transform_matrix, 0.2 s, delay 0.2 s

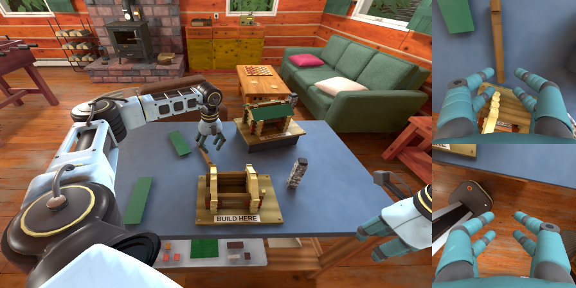R 425 -118 191, 0 0 -100, 78 -62 0, 31, tips 19 -24 131, 19 24 131, -19 24 131, -19 -24 131. L 494 400 99, 0 -1 -100, 87 -49 0, 31, tips 18 24 131, 19 -24 131, -19 -24 131, -19 23 131. Base. Head 40 42. Camera 118 55 572, 57 48 -67, 64 -77 0
right matrix: 0.622 0.783 0.001 0.425 0.783 -0.622 -0.004 -0.118 -0.002 0.003 -1.000 0.191; gripper: 0.031; thumb: 0.019 -0.024 0.131; index: 0.019 0.024 0.131; middle: -0.019 0.024 0.131; ring: -0.019 -0.024 0.131
left matrix: 0.493 0.870 -0.004 0.494 0.870 -0.493 -0.005 0.400 -0.006 0.000 -1.000 0.099; gripper: 0.031; thumb: 0.018 0.024 0.131; index: 0.019 -0.024 0.131; middle: -0.019 -0.024 0.131; ring: -0.019 0.023 0.131
base: 0.000 0.000 0.000
head: 0.699 0.732

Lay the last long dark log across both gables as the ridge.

right matrix: 0.622 0.783 0.000 0.425 0.783 -0.622 -0.004 -0.118 -0.003 0.003 -1.000 0.191; index: 0.019 0.023 0.131
left matrix: 0.443 0.897 0.002 0.501 0.897 -0.443 -0.001 0.441 0.000 0.002 -1.000 0.062; gripper: 0.032; ring: -0.019 0.024 0.131
head: 0.696 0.732
